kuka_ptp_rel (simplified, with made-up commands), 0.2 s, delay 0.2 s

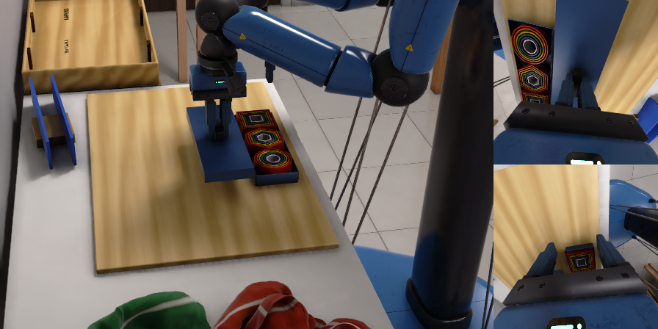R joints -13 -18 127 0 -108 -76, 310 -161 823, 0 0 -100, -100 0 0, 76. L joints -28 3 106 0 -109 -62, 407 42 821, 0 0 -100, 100 0 0, 14. Torso joints 673. Base. Camera 611 1307 1550, -17 -83 -53, -98 19 2

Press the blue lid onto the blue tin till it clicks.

R: PTP_REL {A1 0.01, A2 0.10, A3 -0.12, A4 0.00, A5 -0.03, A6 -0.01}
L: PTP_REL {A1 -4.19, A2 -2.55, A3 2.34, A4 1.50, A5 -0.74, A6 4.59}
L: GRIP(7.6)
